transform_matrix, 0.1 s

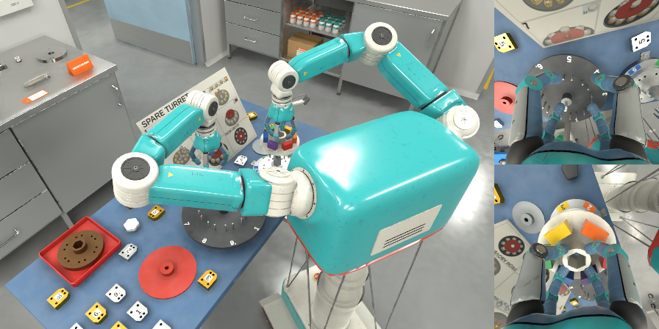R 338 106 186, 0 -1 -100, -72 69 0, 34, tips 0 -24 122, 24 0 122, 0 24 122, -24 0 122. L 337 350 162, 1 -1 -100, 88 -48 1, 60, tips 0 36 123, 37 0 123, 0 -37 123, -36 0 123. Base. Camera -421 544 908, 66 -28 -70, -40 -91 -2
right matrix: -0.691 -0.723 -0.004 0.338 -0.723 0.691 -0.006 0.106 0.007 -0.002 -1.000 0.186; gripper: 0.034; thumb: 0.000 -0.024 0.122; index: 0.024 0.000 0.122; middle: 0.000 0.024 0.122; ring: -0.024 0.000 0.122
left matrix: 0.479 0.878 0.005 0.337 0.878 -0.479 -0.008 0.350 -0.005 0.009 -1.000 0.162; gripper: 0.060; thumb: 0.000 0.036 0.123; index: 0.037 0.000 0.123; middle: 0.000 -0.037 0.123; ring: -0.036 0.000 0.123
base: 0.000 0.000 0.000

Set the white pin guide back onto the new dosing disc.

right matrix: -0.694 -0.720 0.000 0.340 -0.720 0.694 -0.001 0.111 0.001 -0.001 -1.000 0.172; gripper: 0.019; thumb: 0.001 0.003 0.107; index: -0.015 0.001 0.092; middle: 0.004 -0.012 0.097; ring: 0.013 0.001 0.098
left matrix: 0.479 0.878 0.006 0.338 0.878 -0.479 -0.005 0.368 -0.001 0.007 -1.000 0.163; thumb: 0.000 0.037 0.123; ring: -0.037 0.000 0.123
